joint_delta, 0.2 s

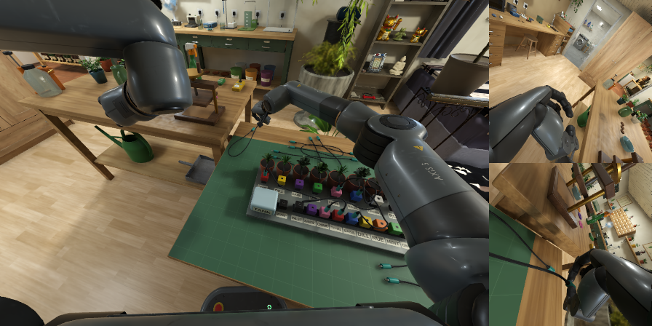R joints 81 35 -78 44 -105 37 167, 804 -108 86, 33 -32 -89, 78 62 7, 0, tips 17 35 107, 25 57 109, 6 44 67, -13 40 60. L joints 138 75 -112 123 -107 104 21, 507 242 344, 90 19 -40, 31 -91 27, 5, tips 17 -31 108, 25 -61 109, 6 -44 75, -13 -40 66. Torso joints 512. Base. Head -1 47. Camera 129 -2 526, 68 -2 -74, -3 -100 0

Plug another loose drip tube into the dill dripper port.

R526556525567550592489501t502510495i499489493m500500497r500501498 L500500500500500500500499t500500500i501500500m500500500r500500500 B500500500
